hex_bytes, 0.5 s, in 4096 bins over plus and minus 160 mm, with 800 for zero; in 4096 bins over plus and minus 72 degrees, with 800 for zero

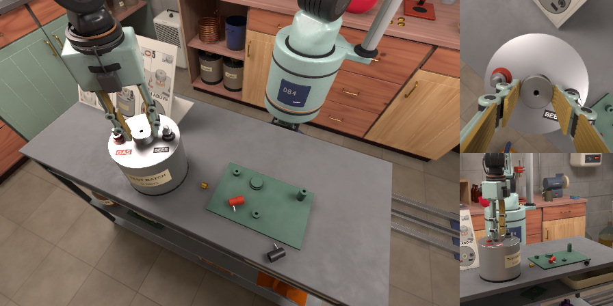R -231 459 396, 0 100 -1, 97 0 25, 56. Camera 671, 1 82 57, 100 -1 0

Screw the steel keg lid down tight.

7F88028027FF804CD2B57
